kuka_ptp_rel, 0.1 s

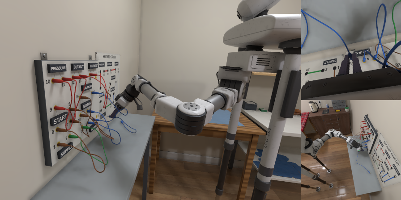R joints -53 80 83 117 -55 -80 -55, 804 -56 949, 58 -7 -81, 13 99 0, 10. Torso joints 645. Base. Camera 615 773 1247, 0 -97 -24, -100 -1 6

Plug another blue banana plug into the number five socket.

PTP_REL {A1 1.10, A2 -0.03, A3 0.23, A4 -2.14, A5 0.15, A6 0.89, A7 0.70}
GRIP(0.0)
SET_torso({t1 1.0})
